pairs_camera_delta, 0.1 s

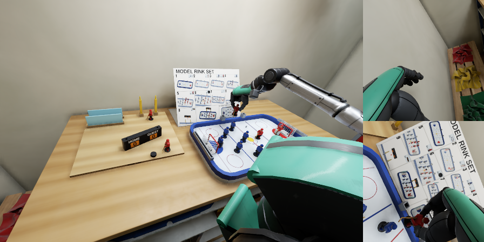R 269 -67 665, 13 67 73, -68 -48 55, 8, tips 15 30 124, 16 61 126, 6 45 62, -10 43 56, -22 42 51. L -522 265 -115, -10 82 56, 71 46 -54, 96, tips 15 12 123, 21 -106 124, 4 -106 125, -13 -107 122, -28 -104 102. Base. Head -46 29. Camera 439, 10 -82 -56

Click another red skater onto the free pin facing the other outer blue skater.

R: position x=+53 y=+11 z=+18 rotation rx=-1.4 ry=+11.1 rz=+7.0 grip=-8 thumb thumb_x=+2 thumb_y=+16 thumb_z=-5 index index_x=+3 index_y=-17 index_z=-6 middle middle_x=+0 middle_y=+0 middle_z=+0 ring ring_x=+0 ring_y=+0 ring_z=+0 little little_x=+0 little_y=+0 little_z=+0 | L: position x=+0 y=+0 z=+0 | base forward=+0 left=+0 turn_left=+0.0 | head pan=+0.2 tilt=+0.0
